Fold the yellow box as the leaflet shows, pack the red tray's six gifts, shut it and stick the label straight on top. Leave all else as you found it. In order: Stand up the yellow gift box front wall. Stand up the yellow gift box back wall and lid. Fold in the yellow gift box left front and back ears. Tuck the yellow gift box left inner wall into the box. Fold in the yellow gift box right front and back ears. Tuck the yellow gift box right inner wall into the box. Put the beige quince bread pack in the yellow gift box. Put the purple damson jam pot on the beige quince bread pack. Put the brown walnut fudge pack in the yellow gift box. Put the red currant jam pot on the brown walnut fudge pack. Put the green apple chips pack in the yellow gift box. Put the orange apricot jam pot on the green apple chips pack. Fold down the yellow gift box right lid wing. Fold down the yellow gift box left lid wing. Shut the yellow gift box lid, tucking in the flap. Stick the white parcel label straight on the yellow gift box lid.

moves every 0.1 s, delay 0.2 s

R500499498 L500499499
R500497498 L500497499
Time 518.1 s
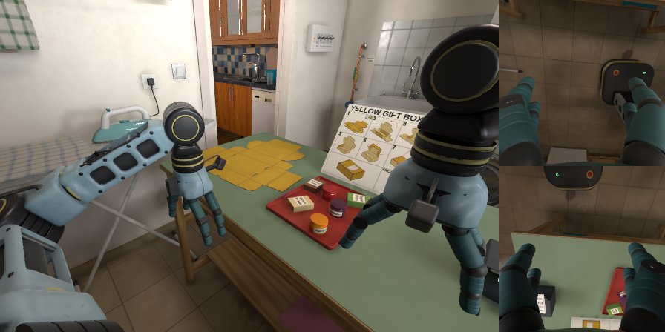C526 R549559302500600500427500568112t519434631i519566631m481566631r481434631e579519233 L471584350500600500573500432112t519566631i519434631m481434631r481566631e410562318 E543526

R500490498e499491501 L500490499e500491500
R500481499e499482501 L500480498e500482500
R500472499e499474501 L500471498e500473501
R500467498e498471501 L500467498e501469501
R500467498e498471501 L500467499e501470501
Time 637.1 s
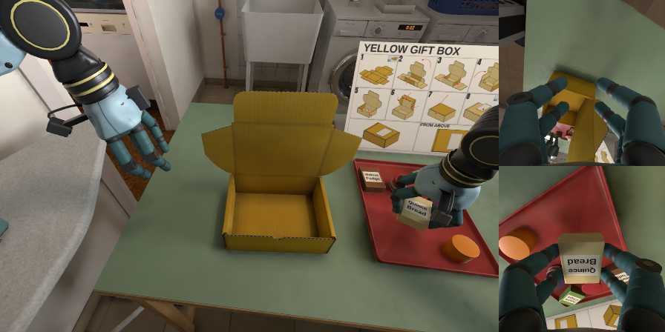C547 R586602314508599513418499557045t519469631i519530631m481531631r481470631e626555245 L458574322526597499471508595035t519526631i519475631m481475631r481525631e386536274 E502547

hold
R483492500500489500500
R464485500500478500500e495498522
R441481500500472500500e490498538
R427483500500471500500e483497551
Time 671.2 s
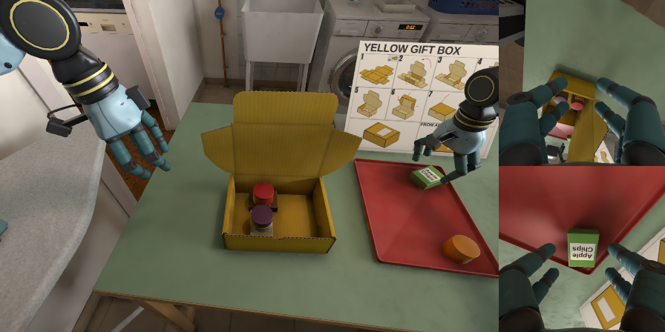C547 R618606348512599504463500593064t519460631i519540631m481540631r481460631e616556268 L457573322526597500471508595035t519526631i519475631m481475631r481525631e385536274 E502547

hold
hold
R500512498t500501500i500499500m500499500r500501500
R500523496
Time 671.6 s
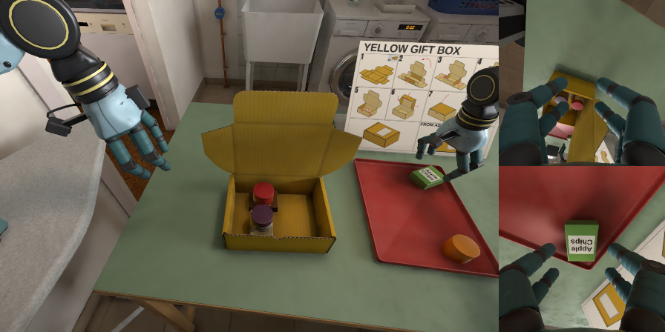C547 R620606349514599505465500594064t519460631i519540631m481540631r481460631e616556270 L457573322526597500471508595035t519526631i519475631m481475631r481525631e386536274 E502547

R501529495
R501527497t500506500i500494500m500494500r500506500
R500519498t500502500i500498500m500498500r500502500
R499512499t500505499i500492499m500492499r500508499
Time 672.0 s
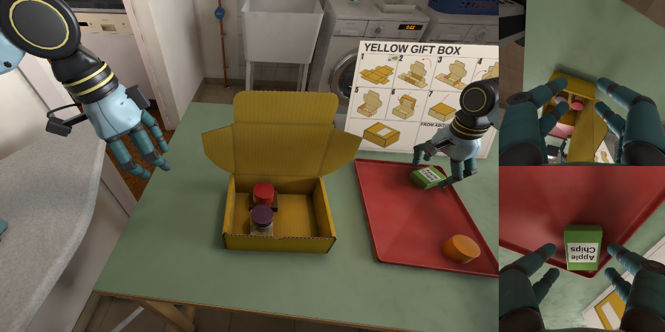C547 R621613348514599505465500594062t519461631i519539631m481539631r481461631e616558269 L457573322526597499471508595035t519526631i519475631m481475631r481525631e386536274 E502547

R499506499t500505500i500495500m500495500r500505500
R499504499i500495500m500495500r500505500
Rt500504500i500495500m500496500r500504500
Ri500495500m500495500r500505500
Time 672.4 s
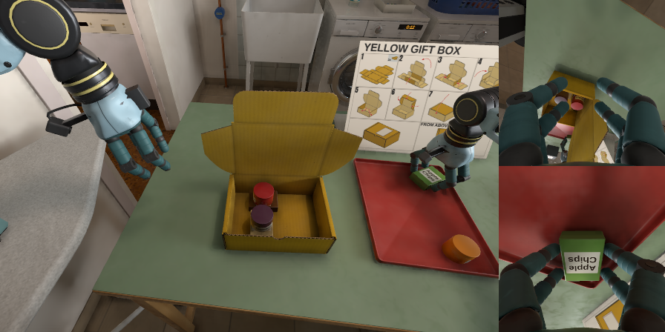C547 R621617348514599505465500594049t519468631i519533631m481533631r481467631e616559269 L457573322526597499471508595035t519526631i519475631m481475631r481525631e386536274 E502547

R500501499t500506499i500489498m500488498r500512498
R500500499t500510498i500483496m500483496r500517496
R500495499
R500488499i500485497m500485497
R500476499
R500465499
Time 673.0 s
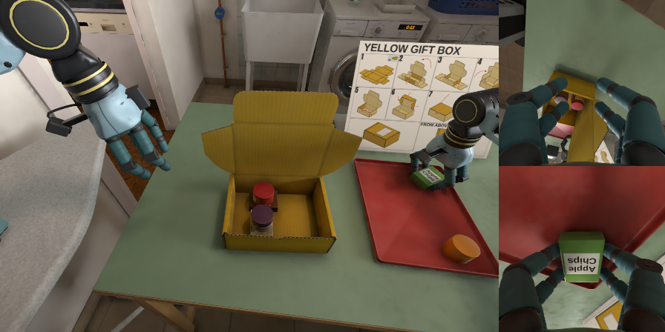C547 R621617348514599505465500594044t519470630i519530631m481530631r481470631e616560269 L457573322526597499471508595035t519526631i519475631m481475631r481525631e386536274 E502547

R500459499
R499460499
R499471499
hold
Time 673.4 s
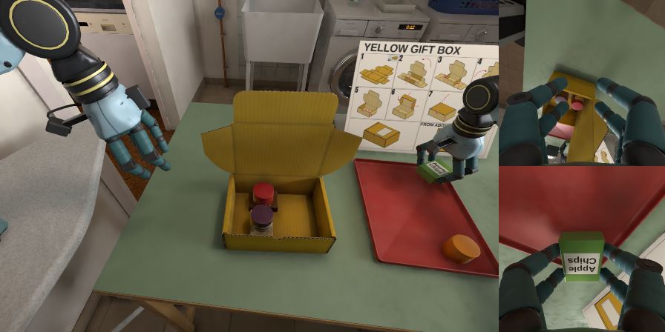C547 R621608348514599506465500594044t519470630i519530631m481530631r481470631e616557268 L457573322526597499471508595035t519526631i519475631m481475631r481525631e386536274 E502547

hold
hold
hold
hold
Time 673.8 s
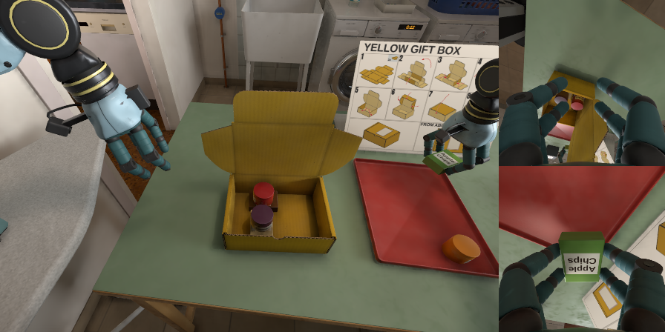C547 R621601348514599505465500594044t519470630i519530631m481530631r481470631e616555269 L457573322526597499471508595035t519526631i519475631m481475631r481525631e386536274 E502547

hold
hold
R499499499
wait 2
R474496483500504500500
R450492467500507500500e512497480
R430489454500510500500
R423488448500511500500
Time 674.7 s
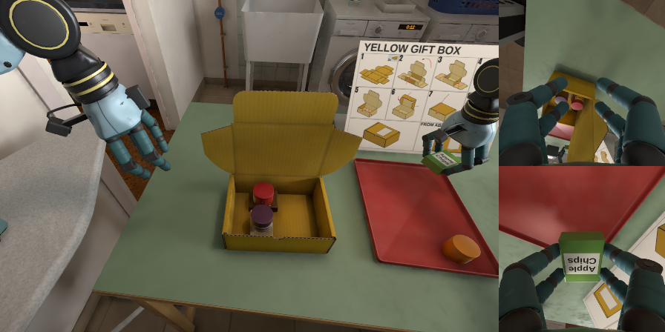C547 R617601346514599505467500594044t519470630i519530631m481530631r481470631e616555268 L457573322526597499471508595035t519526631i519475631m481475631r481525631e385536274 E502547

R420489448499511501500
R419490448499511501500
R418491453499511501500
R416492458499511501500e485499526
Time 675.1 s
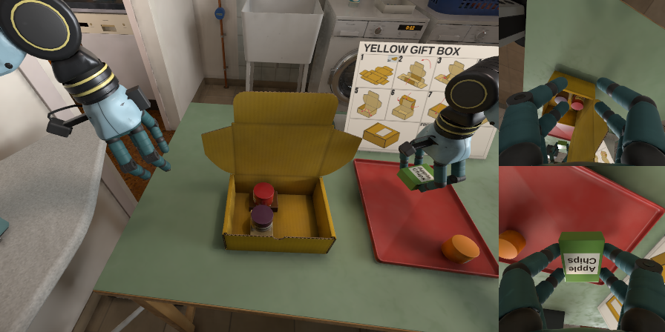C547 R593598331516599505478499597044t519470630i519530631m481530631r481470631e620555262 L457574322526597499471508595035t519526631i519475631m481475631r481525631e386536274 E502547

R413494468498511501500e477496539
R412496477498510501500e466491548 Le500500500
R411499487499510501500e456484553
R411500493499509501500e448481553
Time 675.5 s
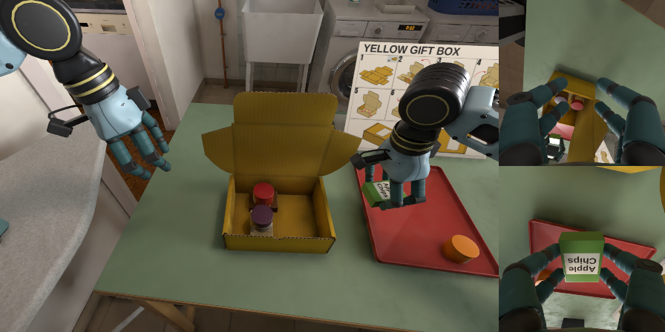C547 R566595319516599503490499599044t519470630i519530631m481530631r481470631e617555268 L457574322526597499471508595035t519526631i519475631m481475631r481525631e386536274 E502547

R413502496500509501500e442484550
R419507496500508501500e442485542
R440521497500506501500e455493529
R463537497500504501500e472505517
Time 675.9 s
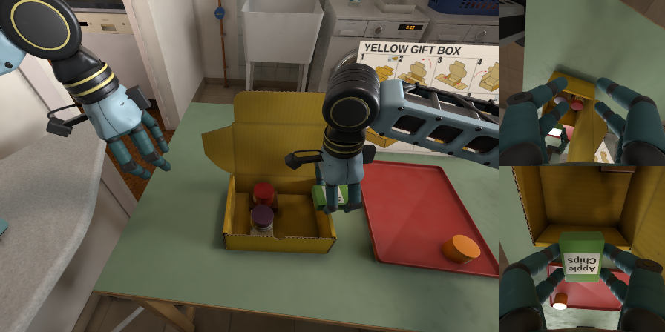C547 R539595317516599500500500600044t519470630i519530631m481530631r481470631e602549285 L458574322526597499471508595035t519526631i519475631m481475631r481525631e386536274 E502547

R483546498e487514508
R494548499
R498542499
R500534499t500507499i500489498m500489498r500512498
